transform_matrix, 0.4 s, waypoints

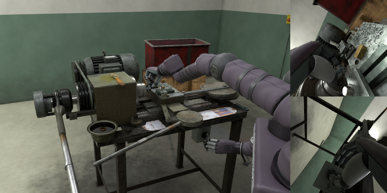R 365 -423 682, 69 -69 -21, 71 71 0, 40, tips 15 15 139, 21 69 141, 4 69 140, -12 70 136, -27 73 121. L 721 -392 965, 46 3 -89, -59 76 -27, 0, tips 23 -43 137, 16 -47 140, 7 -38 65, -9 -37 57, -23 -36 51. Camera 247 808 1439, 36 -86 -38, -92 -39 0
right matrix: -0.145 0.706 0.693 0.365 0.145 0.708 -0.691 -0.423 -0.979 0.000 -0.206 0.682; gripper: 0.040; thumb: 0.015 0.015 0.139; index: 0.021 0.069 0.141; middle: 0.004 0.069 0.140; ring: -0.012 0.070 0.136; little: -0.027 0.073 0.121
left matrix: -0.668 -0.587 0.457 0.721 -0.648 0.761 0.032 -0.392 -0.367 -0.275 -0.889 0.965; gripper: 0.000; thumb: 0.023 -0.043 0.137; index: 0.016 -0.047 0.140; middle: 0.007 -0.038 0.065; ring: -0.009 -0.037 0.057; little: -0.023 -0.036 0.051

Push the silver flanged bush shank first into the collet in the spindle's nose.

right matrix: -0.147 0.707 0.692 0.365 0.144 0.707 -0.692 -0.422 -0.979 -0.002 -0.206 0.682; thumb: 0.015 0.015 0.140; index: 0.021 0.070 0.141
left matrix: -0.638 -0.606 0.474 0.736 -0.662 0.747 0.065 -0.374 -0.393 -0.272 -0.878 0.968; thumb: 0.017 -0.044 0.135; index: 0.016 -0.040 0.137; middle: 0.007 -0.039 0.061; ring: -0.010 -0.038 0.053; little: -0.023 -0.037 0.049
